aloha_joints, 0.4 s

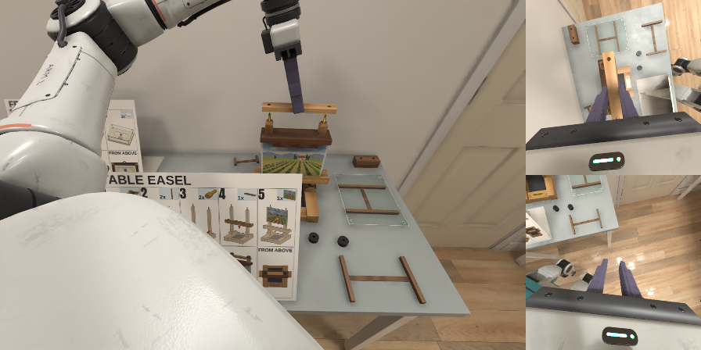R joints 97 69 -58 135 -74 101 -134, 347 -236 324, 32 14 -94, 39 -92 0, 28. L joints 117 59 -96 83 -72 94 -22, 520 345 336, 18 -19 -96, -75 -66 -1, 25. Torso joints 362. Base. Head 46 43. Camera 128 59 556, 51 52 -68, 72 -70 0
[2.045, 1.025, -1.679, 1.440, -1.264, 1.649, -0.390, 0.19, 1.700, 1.207, -1.009, 2.358, -1.292, 1.759, -2.339, 0.22, 0.362, 0.000, 0.000, 0.000, 0.798, 0.751]

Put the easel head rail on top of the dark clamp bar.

[2.027, 1.007, -1.682, 1.385, -1.272, 1.641, -0.430, 0.00, 1.700, 1.207, -1.009, 2.357, -1.292, 1.759, -2.339, 0.22, 0.362, 0.000, 0.000, 0.000, 0.795, 0.752]
